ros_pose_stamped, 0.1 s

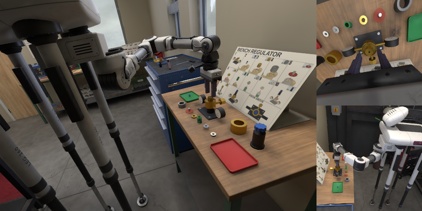R 660 -29 965, 0 1 -100, 1 100 1, 45. Base. Camera 309 -633 1282, 12 88 -46, 96 -22 -17
pose: {position: {x: 0.6600, y: -0.0294, z: 0.9652}, orientation: {x: 0.006, y: 1.000, z: 0.003, w: 0.000}}
gripper: {position: 0.0454}
base: {forward: 0.0000, left: 0.0000, turn_left: 0.000}

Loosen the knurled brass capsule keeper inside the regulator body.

pose: {position: {x: 0.6600, y: -0.0294, z: 0.9592}, orientation: {x: 0.006, y: 1.000, z: 0.002, w: 0.000}}
base: {forward: -0.0002, left: 0.0000, turn_left: 0.000}
